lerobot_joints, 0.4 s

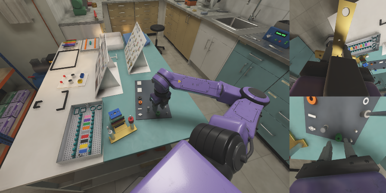R joints 143 101 36 136 44 117 9, 346 -347 78, 1 1 -100, -17 -99 -1, 39. L joints 155 -15 -28 83 54 -98 35, 521 318 316, 0 0 -100, 51 -86 0, 34. Torso joints 736. Base. Head -40 49. Camera 110 -50 600, 51 -42 -75, -64 -77 0
{"right_j1.pos": 143.3, "right_j2.pos": 101.2, "right_j3.pos": 36.4, "right_j4.pos": 135.6, "right_j5.pos": 44.1, "right_j6.pos": 117.0, "right_j7.pos": 8.9, "right_grip.pos": 41, "left_j1.pos": 155.0, "left_j2.pos": -14.7, "left_j3.pos": -28.3, "left_j4.pos": 82.7, "left_j5.pos": 53.9, "left_j6.pos": -97.9, "left_j7.pos": 35.3, "left_grip.pos": 36, "t1.pos": 736.4, "forward.pos": 0.0, "left.pos": 0.0, "turn_left.pos": 0.0, "pan.pos": -40.0, "tilt.pos": 48.7}

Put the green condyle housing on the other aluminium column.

{"right_j1.pos": 142.7, "right_j2.pos": 101.5, "right_j3.pos": 36.3, "right_j4.pos": 135.7, "right_j5.pos": 43.2, "right_j6.pos": 116.9, "right_j7.pos": 8.8, "right_grip.pos": 41, "left_j1.pos": 155.0, "left_j2.pos": -14.7, "left_j3.pos": -28.3, "left_j4.pos": 82.6, "left_j5.pos": 53.9, "left_j6.pos": -98.0, "left_j7.pos": 35.4, "left_grip.pos": 27, "t1.pos": 736.5, "forward.pos": -0.1, "left.pos": 0.0, "turn_left.pos": 0.0, "pan.pos": -39.9, "tilt.pos": 48.7}
